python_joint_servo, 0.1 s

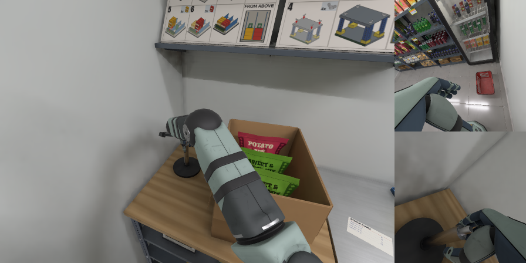R joints 121 19 -10 64 27 -24 23, 603 -512 1053, -2 1 -100, 46 -89 -2, 36, tips 13 16 104, 17 66 106, 3 63 105, -11 63 103. L joints 160 -12 -77 79 64 -96 20, 203 474 1459, 36 5 -93, 83 -47 29, 81, tips 13 10 103, 18 -89 104, 3 -89 105, -11 -90 102. Torso joints 821. Base. Head -47 33. Camera 116 -67 1575, 57 -61 -55, -73 -68 0
right.servo_j([2.115, 0.327, -0.173, 1.115, 0.469, -0.423, 0.396])
right.gripper.move(0.036)
right.move_thumb(0.013, 0.016, 0.104)
right.move_index(0.017, 0.066, 0.106)
right.move_middle(0.003, 0.063, 0.105)
right.move_ring(-0.011, 0.063, 0.103)
left.servo_j([2.794, -0.209, -1.349, 1.385, 1.111, -1.667, 0.351])
left.gripper.move(0.081)
left.move_thumb(0.013, 0.010, 0.103)
left.move_index(0.018, -0.089, 0.104)
left.move_middle(0.003, -0.089, 0.105)
left.move_ring(-0.011, -0.090, 0.102)
torso.move(0.821)
base.move(0.000, 0.000, 0.000)
head.move(-0.819, 0.573)

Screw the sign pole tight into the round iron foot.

right.servo_j([2.124, 0.330, -0.173, 1.127, 0.466, -0.417, 0.394])
right.gripper.move(0.038)
right.move_thumb(0.013, 0.013, 0.104)
right.move_index(0.018, 0.065, 0.106)
left.servo_j([2.799, -0.211, -1.352, 1.389, 1.111, -1.665, 0.348])
